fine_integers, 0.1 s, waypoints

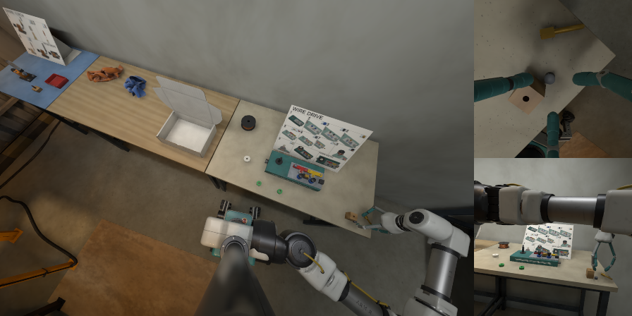R 211 -641 71, 0 0 -100, -100 -1 0, 53, tips 0 -33 200, 29 17 200, -29 17 200. Base. Camera 89 0 955, 35 8 -93, 21 -98 -1
21135,-64051,7107,22323,-22092,-42,5324,0,-3303,19959,2850,1661,20000,-2855,1661,19976,0,0,0

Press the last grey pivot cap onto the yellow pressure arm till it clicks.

21137,-64075,6658,22298,-22144,21,5350,0,-3220,19957,2820,1638,19999,-2787,1611,19973,114,11,-3
